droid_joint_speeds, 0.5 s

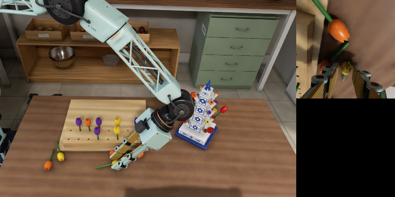R joints 22 78 56 -21 82 157, 750 -420 31, -65 -12 -75, 18 -98 0, 34. Torso joints 268. Base. Camera 792 -1002 870, 8 74 -66, 100 -6 5

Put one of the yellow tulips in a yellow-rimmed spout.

[0.00, 0.00, 0.00, 0.00, 0.00, 0.00, 0.90, 0.000, 0.000, 0.000, 0.000]
